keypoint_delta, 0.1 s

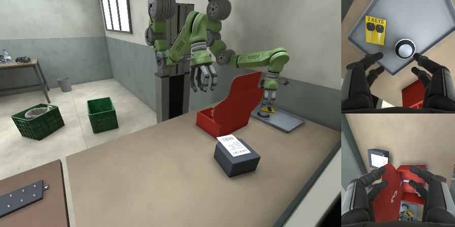R 141 237 631, 16 94 -31, -42 34 84, 50, tips 19 -33 146, 18 33 146, -18 33 146, -18 -33 146. L 552 397 834, 1 100 -1, -20 -1 -98, 65, tips 18 41 147, 18 -41 146, -18 -41 147, -18 41 147. Base. Camera 488, 0 50 87, 100 -1 0

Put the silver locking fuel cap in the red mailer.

R500500500502498496498501504t500500500i500500500m500500500r500500500 L500503497508499512493499490t500492500i500508500m500508500r500492500 B500500500
